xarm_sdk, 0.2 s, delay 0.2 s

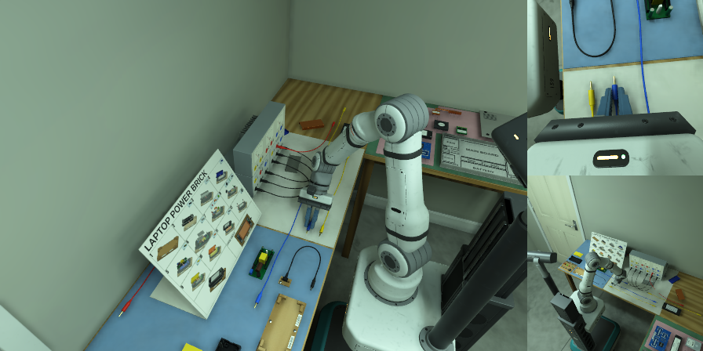R 354 -97 15, 2 50 -86, 100 -4 0, 10. Base. Camera 225 673 965, 27 -68 -68, -94 -35 -1
arm.set_servo_cartesian([354.5, -97.3, 15.4, 180.0, -30.3, 88.0])
arm.set_gripper_position(81)
base.move(0.0, 0.0, 0.0)

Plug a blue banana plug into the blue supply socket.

arm.set_servo_cartesian([353.4, -97.3, 22.2, 180.1, -30.2, 87.9])
arm.set_gripper_position(0)
base.move(-0.1, 0.0, 0.0)
